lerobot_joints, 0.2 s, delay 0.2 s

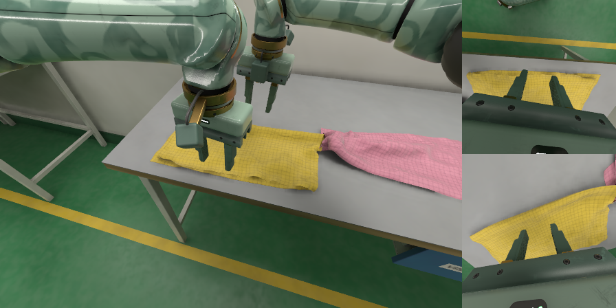R joints 129 9 -109 58 -97 104 37, 665 -70 244, -1 3 -100, -42 -91 -3, 44. L joints 129 19 -94 106 141 -106 95, 483 27 245, 0 0 -100, 42 91 0, 44. Torso joints 125. Base. Head 0 48. Camera 253 -1 515, 67 0 -74, 0 -100 0
{"right_j1.pos": 129.4, "right_j2.pos": 8.9, "right_j3.pos": -108.9, "right_j4.pos": 57.9, "right_j5.pos": -97.0, "right_j6.pos": 104.2, "right_j7.pos": 37.2, "right_grip.pos": 40, "left_j1.pos": 128.9, "left_j2.pos": 18.6, "left_j3.pos": -93.8, "left_j4.pos": 105.8, "left_j5.pos": 140.8, "left_j6.pos": -105.7, "left_j7.pos": 95.1, "left_grip.pos": 40, "t1.pos": 124.8, "forward.pos": 0.0, "left.pos": 0.0, "turn_left.pos": 0.0, "pan.pos": 0.0, "tilt.pos": 48.1}

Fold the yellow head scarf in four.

{"right_j1.pos": 129.4, "right_j2.pos": 8.8, "right_j3.pos": -108.9, "right_j4.pos": 57.9, "right_j5.pos": -97.0, "right_j6.pos": 104.2, "right_j7.pos": 37.3, "right_grip.pos": 40, "left_j1.pos": 129.0, "left_j2.pos": 18.7, "left_j3.pos": -93.8, "left_j4.pos": 105.9, "left_j5.pos": 140.8, "left_j6.pos": -105.7, "left_j7.pos": 95.1, "left_grip.pos": 40, "t1.pos": 124.8, "forward.pos": 24.3, "left.pos": -75.1, "turn_left.pos": 8.0, "pan.pos": 0.0, "tilt.pos": 48.0}
